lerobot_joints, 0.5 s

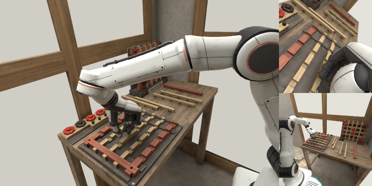R joints -19 23 85 -62 105 86, 620 72 81, 1 9 -100, -9 -99 -9, 20, tips 22 47 175, 33 89 177, 9 88 177, -14 57 92, -30 56 83. Torso joints 342. Base. Camera 250 480 524, 50 -75 -44, -84 -53 -6
{"j1.pos": -18.5, "j2.pos": 23.4, "j3.pos": 84.5, "j4.pos": -62.2, "j5.pos": 105.1, "j6.pos": 86.2, "grip.pos": 15, "thumb_x.pos": 21.8, "thumb_y.pos": 47.3, "thumb_z.pos": 175.5, "index_x.pos": 33.3, "index_y.pos": 88.8, "index_z.pos": 177.4, "middle_x.pos": 9.1, "middle_y.pos": 88.4, "middle_z.pos": 177.2, "ring_x.pos": -13.9, "ring_y.pos": 57.0, "ring_z.pos": 92.0, "little_x.pos": -29.9, "little_y.pos": 55.7, "little_z.pos": 83.3, "t1.pos": 342.4, "forward.pos": 0.0, "left.pos": 0.0, "turn_left.pos": 0.0}

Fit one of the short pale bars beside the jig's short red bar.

{"j1.pos": -7.5, "j2.pos": 17.0, "j3.pos": 94.0, "j4.pos": -62.3, "j5.pos": 95.1, "j6.pos": 83.6, "grip.pos": 19, "thumb_x.pos": 21.3, "thumb_y.pos": 42.7, "thumb_z.pos": 176.5, "index_x.pos": 33.2, "index_y.pos": 89.6, "index_z.pos": 177.9, "middle_x.pos": 9.1, "middle_y.pos": 90.0, "middle_z.pos": 178.2, "ring_x.pos": -13.9, "ring_y.pos": 56.8, "ring_z.pos": 94.1, "little_x.pos": -30.0, "little_y.pos": 55.7, "little_z.pos": 85.0, "t1.pos": 342.5, "forward.pos": 0.0, "left.pos": 0.0, "turn_left.pos": 0.0}
